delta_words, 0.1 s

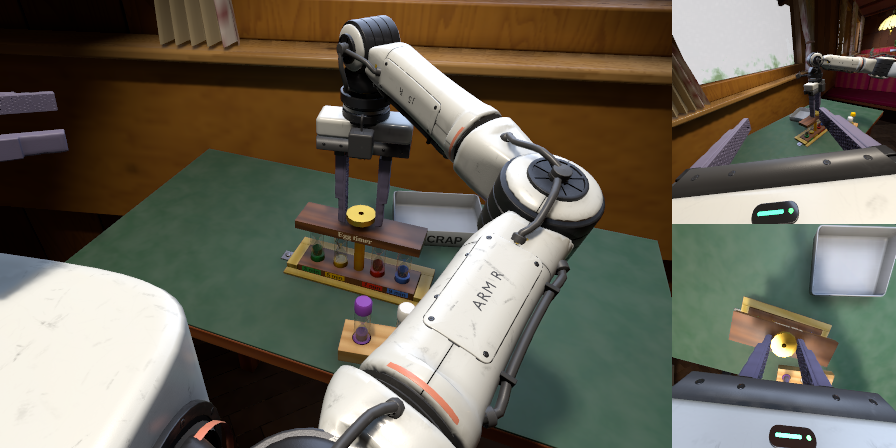R 41 432 595, 0 100 0, 98 0 -20, 46. L -353 250 541, 86 13 50, 50 -2 -86, 128. Base. Camera 563, 0 60 80, 100 0 0

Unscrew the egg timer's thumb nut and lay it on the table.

R right 0 ccw 26 close 13 B500500500
